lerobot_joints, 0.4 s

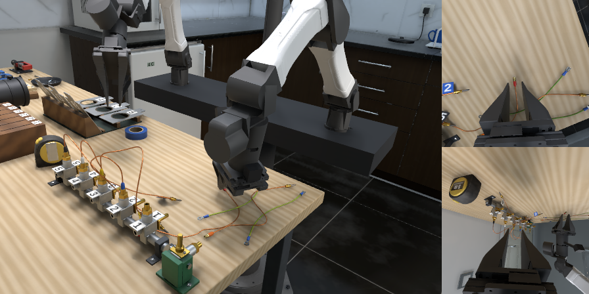R joints 20 19 103 9 70 -17, 512 -90 141, 55 56 -62, -72 69 0, 25. L joints 3 46 78 60 80 65, 464 213 20, -9 -17 -98, -89 46 1, 25. Camera 1013 584 419, -74 -52 -43, -60 80 6
{"right_j1.pos": 19.5, "right_j2.pos": 18.9, "right_j3.pos": 103.4, "right_j4.pos": 9.1, "right_j5.pos": 69.7, "right_j6.pos": -17.3, "right_grip.pos": 33, "left_j1.pos": 2.6, "left_j2.pos": 46.3, "left_j3.pos": 78.4, "left_j4.pos": 60.3, "left_j5.pos": 80.0, "left_j6.pos": 64.7, "left_grip.pos": 33}

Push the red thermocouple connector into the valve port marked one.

{"right_j1.pos": 19.5, "right_j2.pos": 18.9, "right_j3.pos": 103.4, "right_j4.pos": 9.1, "right_j5.pos": 69.7, "right_j6.pos": -17.3, "right_grip.pos": 33, "left_j1.pos": 2.6, "left_j2.pos": 47.2, "left_j3.pos": 78.4, "left_j4.pos": 59.6, "left_j5.pos": 80.3, "left_j6.pos": 64.3, "left_grip.pos": 33}
